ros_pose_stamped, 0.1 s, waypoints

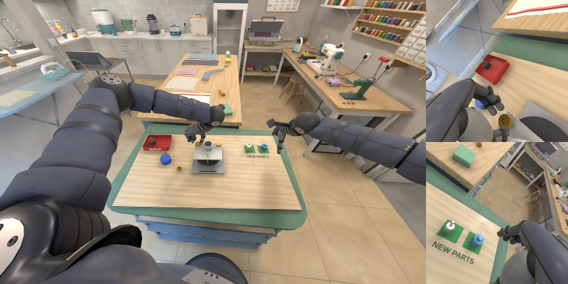R 670 -73 168, 0 0 -100, 97 24 0, 96, tips 15 -12 123, 21 106 124, 4 106 125, -13 107 122, -28 104 102. L 551 289 146, 0 0 -100, -8 -100 0, 25, tips 15 -27 124, 24 -66 125, 6 -67 124, -10 -43 56, -22 -42 51. Base. Head 22 46. Camera 124 30 647, 65 26 -72, 38 -93 0
right_pose: {position: {x: 0.6701, y: -0.0730, z: 0.1680}, orientation: {x: 0.615, y: 0.789, z: -0.001, w: 0.002}}
right_gripper: {position: 0.0960}
right_thumb: {thumb_x: 0.0149, thumb_y: -0.0121, thumb_z: 0.1231}
right_index: {index_x: 0.0211, index_y: 0.1057, index_z: 0.1242}
right_middle: {middle_x: 0.0040, middle_y: 0.1063, middle_z: 0.1253}
right_ring: {ring_x: -0.0125, ring_y: 0.1067, ring_z: 0.1216}
right_little: {little_x: -0.0282, little_y: 0.1044, little_z: 0.1022}
left_pose: {position: {x: 0.5508, y: 0.2889, z: 0.1463}, orientation: {x: -0.999, y: 0.039, z: -0.001, w: 0.001}}
left_gripper: {position: 0.0246}
left_thumb: {thumb_x: 0.0154, thumb_y: -0.0268, thumb_z: 0.1237}
left_index: {index_x: 0.0236, index_y: -0.0664, index_z: 0.1246}
left_middle: {middle_x: 0.0060, middle_y: -0.0666, middle_z: 0.1245}
left_ring: {ring_x: -0.0099, ring_y: -0.0428, ring_z: 0.0563}
left_little: {little_x: -0.0220, little_y: -0.0415, little_z: 0.0512}
base: {forward: 0.0000, left: 0.0000, turn_left: 0.000}
head: {pan: 0.385, tilt: 0.799}

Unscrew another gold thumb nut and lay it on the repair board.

right_pose: {position: {x: 0.6706, y: -0.0722, z: 0.1675}, orientation: {x: 0.615, y: 0.789, z: -0.001, w: 0.002}}
left_pose: {position: {x: 0.5515, y: 0.2877, z: 0.1415}, orientation: {x: -0.938, y: 0.348, z: 0.000, w: 0.001}}
left_gripper: {position: 0.0280}
left_thumb: {thumb_x: 0.0154, thumb_y: -0.0248, thumb_z: 0.1247}
left_index: {index_x: 0.0236, index_y: -0.0676, index_z: 0.1247}
left_middle: {middle_x: 0.0060, middle_y: -0.0683, middle_z: 0.1245}
left_ring: {ring_x: -0.0099, ring_y: -0.0408, ring_z: 0.0633}
left_little: {little_x: -0.0211, little_y: -0.0396, little_z: 0.0551}
base: {forward: 0.0001, left: 0.0000, turn_left: -0.001}
head: {pan: 0.391, tilt: 0.797}
